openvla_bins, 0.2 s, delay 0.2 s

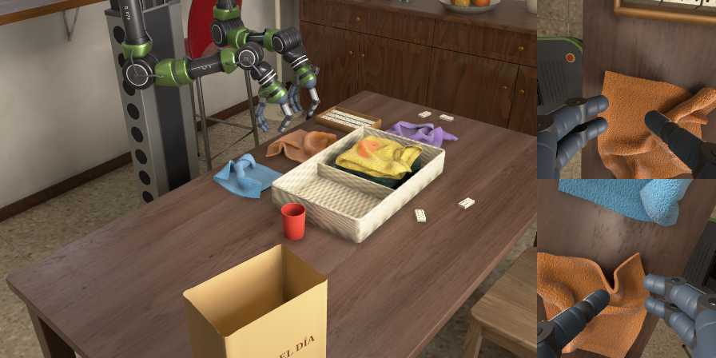R 16 -162 1765, 2 86 51, -95 -15 29, 31, tips 0 -24 145, 12 24 146, -12 24 147. L 118 -233 1890, 3 85 52, 75 33 -58, 34, tips 0 26 145, 12 -25 147, -12 -25 147. Base. Camera 864, -4 -86 -51

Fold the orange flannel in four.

127 129 129 128 128 128 63 128 128 128 128 128 128 128 128 128 128 128 129 128 128 128 69 128 128 128 128 128 128 128 128 128 128 128 128
